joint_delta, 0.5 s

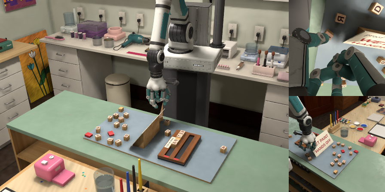R joints 4 16 139 11 20 33, 417 -10 114, 8 6 -100, 68 -73 1, 30, tips 0 -37 146, -14 4 119, 9 13 147, -9 13 147, 20 7 92. Torso joints 723. Base. Camera 1795 496 927, -82 -34 -46, -37 93 -4

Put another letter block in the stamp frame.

R519601498635416258501t500500500i497501496m500501499r500500500l500500501 B500500500
